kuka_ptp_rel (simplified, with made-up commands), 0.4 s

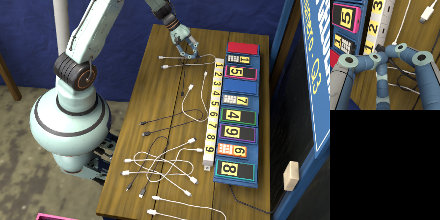R joints -40 28 111 -71 53 -46, 464 186 122, 53 -46 -71, -56 45 -70, 5, tips 0 -4 142, 14 1 146, -13 1 146. Torso joints 243. Base. Camera 164 -978 1232, 8 61 -78, 99 -15 -1

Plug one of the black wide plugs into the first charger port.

PTP_REL {A1 4.65, A2 7.14, A3 1.18, A4 -23.27, A5 -10.86, A6 7.82}
GRIP(0.0)
